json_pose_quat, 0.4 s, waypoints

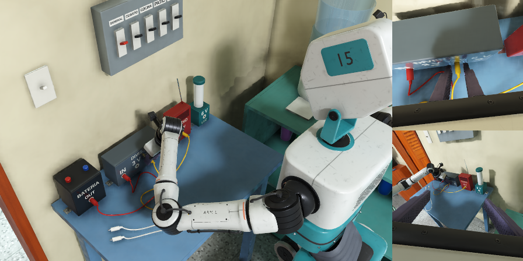R 301 -324 394, 58 71 -39, 60 -70 -39, 128. L 615 235 52, 44 4 -90, 8 -100 0, 27. Base. Camera -209 812 1111, 52 -52 -68, -69 -72 1
{"right": {"position": [0.301, -0.324, 0.394], "rotation": [0.340, -0.813, -0.185, -0.436], "gripper": 0.128}, "left": {"position": [0.615, 0.235, 0.052], "rotation": [0.010, -0.973, -0.038, -0.227], "gripper": 0.027}, "base": [0.000, 0.000, 0.000]}

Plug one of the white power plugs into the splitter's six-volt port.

{"left": {"position": [0.599, 0.243, 0.076], "rotation": [0.009, -0.972, -0.034, -0.231]}}
